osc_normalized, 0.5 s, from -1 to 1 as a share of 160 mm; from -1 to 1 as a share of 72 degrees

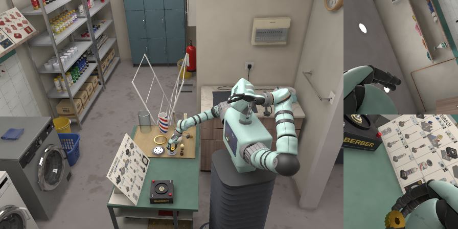R 356 -366 987, 0 -1 -100, 96 27 0, 22, tips 13 22 104, 20 56 105, 5 57 105. L 153 255 1711, 81 55 -21, -58 69 -44, 81, tips 13 10 103, 18 -89 104, 3 -90 105. Base. Camera 545 1124 2340, -11 -81 -57, -98 17 -6

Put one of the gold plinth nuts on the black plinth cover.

[0.185, 0.699, -0.047, 0.001, 0.004, 0.182, 0.81, -0.006, 0.000, -0.005, 0.000, 0.000, 0.000, 0.000, 0.000, 0.000, 0.004, 0.004, -0.001, 0.000, 0.000, 0.000, -1.00, 0.000, 0.000, 0.000, 0.000, 0.000, 0.000, 0.000, 0.000, 0.000, 0.000, 0.000, 0.000]
